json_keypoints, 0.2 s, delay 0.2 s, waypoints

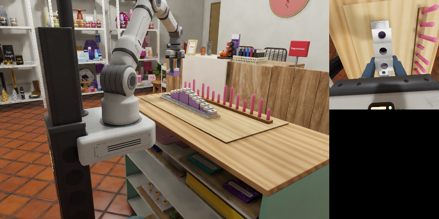R 556 354 202, 0 -1 -100, 100 -1 0, 40. Base. Camera -245 -820 409, 50 81 -31, 85 -52 1
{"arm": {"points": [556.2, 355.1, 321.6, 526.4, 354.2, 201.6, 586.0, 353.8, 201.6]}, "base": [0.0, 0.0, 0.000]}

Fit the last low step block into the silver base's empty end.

{"arm": {"points": [545.3, 382.1, 229.9, 535.3, 381.1, 109.9, 555.3, 382.1, 109.9]}}
